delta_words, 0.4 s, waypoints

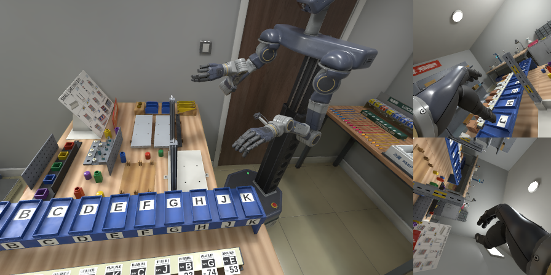R -19 369 949, -93 28 23, -29 -18 -94, 20, tips 15 30 124, 23 64 126, 6 65 125, -10 40 66, -21 39 59. L 181 494 575, -59 67 -45, 51 74 45, 96, tips 15 12 123, 21 -106 124, 4 -106 125, -13 -107 122, -28 -104 102. Base. Camera 1610, 6 61 79, 100 -10 0

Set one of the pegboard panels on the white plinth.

R left 5 down 2 near 1 tipaway 0 open 1t500500500i500500500m500500500r500500500l500500500 L left 4 down 2 tipaway 0 B566481525
